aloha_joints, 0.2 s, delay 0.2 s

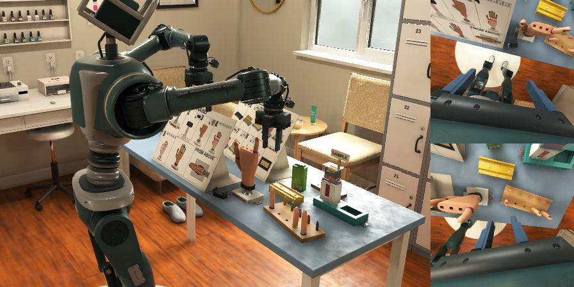R joints 104 27 -111 83 105 -78 20, 521 -134 243, -1 0 -100, 53 -85 0, 36. L joints 111 30 -89 118 -69 91 -79, 336 65 356, 0 0 -100, 21 -98 0, 110. Torso joints 496. Base. Camera -262 -1443 806, 38 86 -35, 92 -40 1
[1.937, 0.515, -1.558, 2.058, -1.197, 1.590, -1.379, 1.00, 1.817, 0.475, -1.942, 1.457, 1.829, -1.353, 0.354, 0.33, 0.496, 0.000, 0.000, 0.000]

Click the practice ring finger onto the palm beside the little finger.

[1.936, 0.516, -1.559, 2.060, -1.198, 1.589, -1.378, 1.00, 1.666, 0.494, -1.957, 1.425, 1.713, -1.256, -0.178, 0.33, 0.496, 0.000, 0.000, 0.000]
